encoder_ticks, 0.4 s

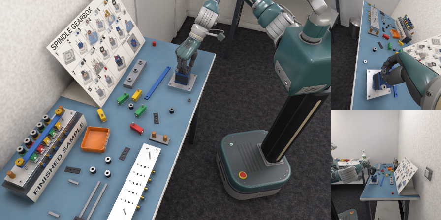R joints 124 61 -117 125 -95 51 -143, 475 -115 116, -1 5 -100, 86 52 2, 9, tips 16 36 124, 24 61 126, 6 59 125, -10 42 58, -22 41 52. Torso joints 602. Base. Camera 713 699 915, -11 -60 -79, -99 17 0
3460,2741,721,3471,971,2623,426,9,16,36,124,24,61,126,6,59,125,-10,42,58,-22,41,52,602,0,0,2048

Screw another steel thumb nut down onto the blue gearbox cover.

3453,2741,718,3473,960,2617,430,0,17,42,122,23,56,124,6,57,124,-10,42,58,-22,41,52,602,0,0,2048
